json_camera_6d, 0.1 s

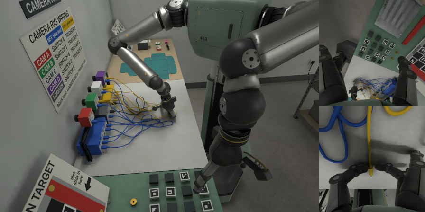R 72 55 1197, 21 63 74, -44 -62 65, 14, tips 0 -17 128, 23 91 138, 0 14 131, -23 92 137. L 162 180 493, 5 79 62, -90 30 -32, 126, tips 0 76 145, 23 -101 131, 0 -74 146, -23 -103 129. Base. Camera 791, -5 -78 -62
{"right": {"position": [0.072, 0.055, 1.197], "rotation": [-0.873, 0.465, -0.148, -0.440, -0.619, 0.651], "gripper": 0.014, "thumb": [0.000, -0.017, 0.128], "index": [0.023, 0.091, 0.138], "middle": [0.000, 0.014, 0.131], "ring": [-0.023, 0.092, 0.137]}, "left": {"position": [0.162, 0.180, 0.493], "rotation": [0.436, 0.539, -0.721, -0.899, 0.302, -0.318], "gripper": 0.126, "thumb": [0.000, 0.076, 0.145], "index": [0.023, -0.101, 0.131], "middle": [0.000, -0.074, 0.146], "ring": [-0.023, -0.103, 0.129]}, "base": [0.000, 0.000, 0.000]}

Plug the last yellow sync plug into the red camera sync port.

{"right": {"position": [0.068, 0.058, 1.198], "rotation": [-0.865, 0.480, -0.146, -0.447, -0.604, 0.660], "gripper": 0.013, "thumb": [0.000, -0.016, 0.128], "index": [0.023, 0.102, 0.130], "middle": [0.000, 0.015, 0.131], "ring": [-0.023, 0.101, 0.131]}, "left": {"position": [0.162, 0.180, 0.493], "rotation": [0.436, 0.538, -0.721, -0.899, 0.302, -0.318], "gripper": 0.126, "thumb": [0.000, 0.076, 0.145], "index": [0.023, -0.103, 0.129], "middle": [0.000, -0.074, 0.146], "ring": [-0.023, -0.103, 0.130]}, "base": [0.000, 0.000, 0.000]}
